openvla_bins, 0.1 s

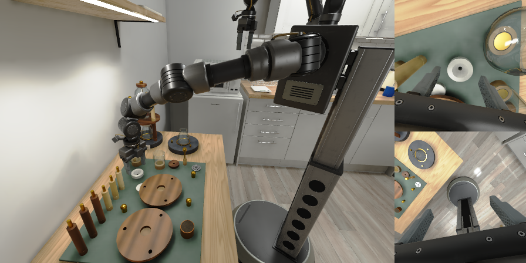R 239 -431 898, -3 88 47, 61 -35 71, 110. L -283 164 814, -3 88 47, 53 -39 75, 74. Base. Camera 1361, 3 -88 -47

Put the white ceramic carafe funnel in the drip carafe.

128 128 128 128 128 128 255 128 133 131 128 127 128 173 128 128 128
